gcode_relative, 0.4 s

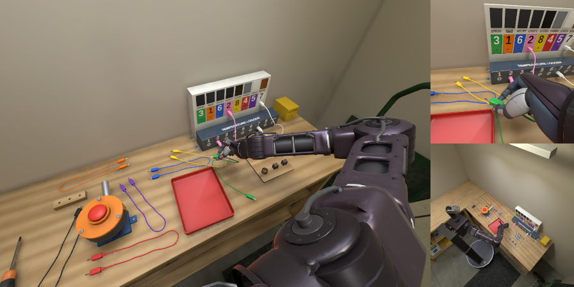R 465 -315 108, 31 50 -81, 76 -64 -11, 2, tips 14 30 105, 13 50 105, 5 38 53, -9 36 47, -18 35 43. Base. Head -37 46. Camera 128 -38 632, 55 -42 -72, -60 -80 1

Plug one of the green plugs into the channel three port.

G91 G1 X15.4 Y-42.8 Z-8.1 A1.2 B0.5 C-22.9 S0.1
M100 (thumb) 0.1 -0.5 -0.4
M100 (index) 0.2 -0.2 -0.2
